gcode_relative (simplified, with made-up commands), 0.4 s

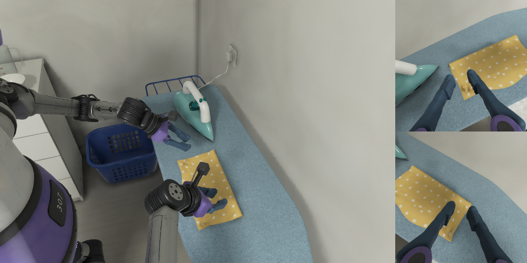R 572 -97 991, 70 24 -67, 33 -94 0, 26. L 551 139 992, 72 -17 -67, -23 -97 0, 26. Camera 383 -503 1667, 23 69 -69, 95 -31 0

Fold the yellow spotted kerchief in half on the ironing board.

T1 G91 G1 X-6.1 Y-0.7 Z-12.0 A-1.1 B4.1 C-3.1 S15.1
T2 G91 G1 X0.6 Y-3.2 Z-14.7 A0.8 B4.6 C1.7 S14.3
